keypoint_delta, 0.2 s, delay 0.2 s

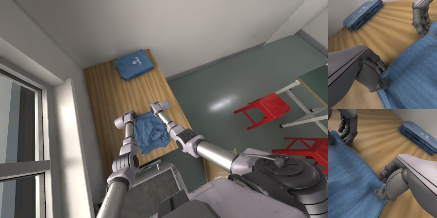R -88 917 337, -5 98 -18, -65 10 75, 21, tips 15 21 125, 21 58 126, 5 56 126, -11 53 122, -31 60 109. L -252 917 273, 15 99 -8, 13 -10 -99, 23, tips 16 -22 125, 22 -60 126, 5 -59 125, -11 -54 122, -30 -56 109. Base. Camera 936, 0 93 36, 100 0 0

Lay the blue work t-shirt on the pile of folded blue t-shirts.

R502504497489502511511499486t500510498i499488498m500492499r500493500l502492500 L501505495497502519502498481t500498500i499510500m500508500r501507500l501506500 B500500500
